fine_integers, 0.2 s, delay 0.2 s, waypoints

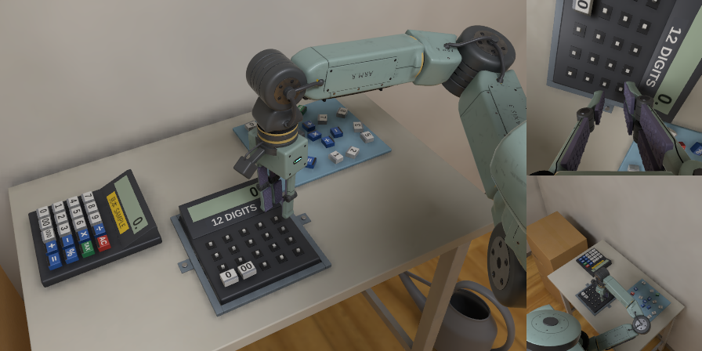R 559 222 891, -1 1 -100, 93 37 0, 27. Base. Camera -9 459 1510, 70 -26 -67, -38 -92 -4
55861,22164,89069,-17602,-25930,-18,2652,0,0,0

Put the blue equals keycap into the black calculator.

64856,13512,88705,-13589,-28357,-27,2651,14,76,1
